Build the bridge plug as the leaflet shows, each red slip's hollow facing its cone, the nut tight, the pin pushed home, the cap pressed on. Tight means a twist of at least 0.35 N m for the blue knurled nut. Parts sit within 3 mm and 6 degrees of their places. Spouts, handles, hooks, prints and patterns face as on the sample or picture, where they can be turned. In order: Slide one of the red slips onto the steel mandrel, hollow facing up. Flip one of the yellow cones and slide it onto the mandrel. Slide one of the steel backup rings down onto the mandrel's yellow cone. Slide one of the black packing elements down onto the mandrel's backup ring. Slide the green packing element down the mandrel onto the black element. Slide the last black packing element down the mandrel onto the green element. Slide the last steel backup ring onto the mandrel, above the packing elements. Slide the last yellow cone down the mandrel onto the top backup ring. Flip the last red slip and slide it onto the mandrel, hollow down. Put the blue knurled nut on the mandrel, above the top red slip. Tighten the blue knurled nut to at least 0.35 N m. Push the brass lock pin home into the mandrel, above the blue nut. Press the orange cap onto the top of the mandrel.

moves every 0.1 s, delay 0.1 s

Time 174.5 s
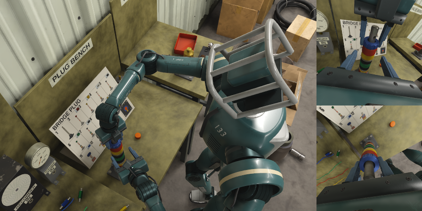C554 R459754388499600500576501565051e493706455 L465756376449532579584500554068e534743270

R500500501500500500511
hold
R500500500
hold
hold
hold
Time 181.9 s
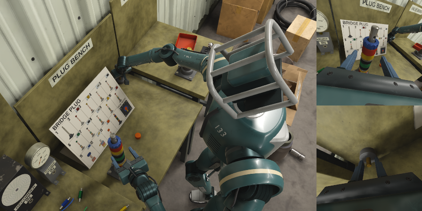C554 R444817531477591533418500442031e518730489 L465756376449532579584500554068e534743270

R500500501500500500469
hold
hold
hold
hold
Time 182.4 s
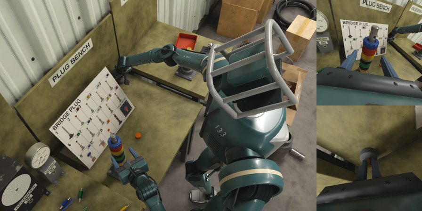C554 R444817531477591533418500442012e518730489 L465756376449532579584500554068e534743270

hold
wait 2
R500494500
R500487500
R501480500
R501477498
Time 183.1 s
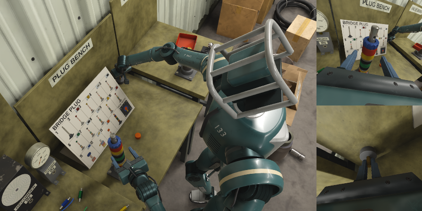C554 R444813531477591533418500442012e520726493 L465756376449532579584500554068e534743270

R502472495498503501500
R504467490496506501500e513474518
R507459484494509502500
R508454480492511502500
R509450478491512503500
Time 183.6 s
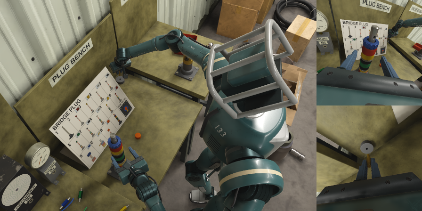C554 R446795526477593530413495450012e528713503 L465756376449532580584500554068e534743270

R508449478491513503500
R508449478492513503500
R508449477492513503500
R508449476491513503500
R508451475490514503500
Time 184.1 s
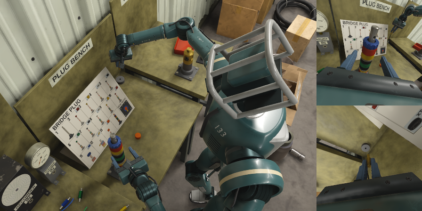C554 R450768514477595521405483472012e538705509 L465756376449532580584500554068e534743270

R508454473489515503500
R509456472489516504500
R510460471489516504500
R510465472490516504500
R509469472490516504500
